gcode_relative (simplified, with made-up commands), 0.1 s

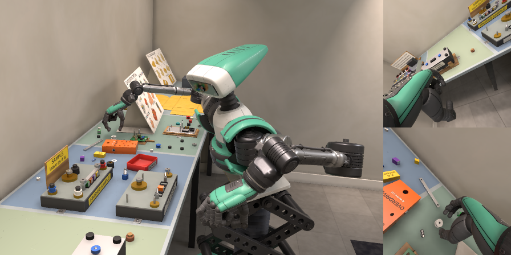R 534 -448 55, 0 1 -100, 100 -7 -1, 35, tips 14 21 125, 24 72 125, 6 72 125, -10 41 66, -21 39 59. L 283 580 167, 1 0 -100, -99 16 -1, 23, tips 16 -20 107, 17 -73 108, 6 -43 74, -10 -40 66, -22 -39 60. Base. Camera 509 1290 663, -19 -93 -33, -98 18 5

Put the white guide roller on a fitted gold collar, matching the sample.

T1 G91 G1 X0.2 Y-0.1 Z-1.1 A0.0 B0.0 C0.0 S35.3
T2 G91 G1 X0.0 Y0.0 Z0.0 A0.0 B0.0 C0.0 S23.0
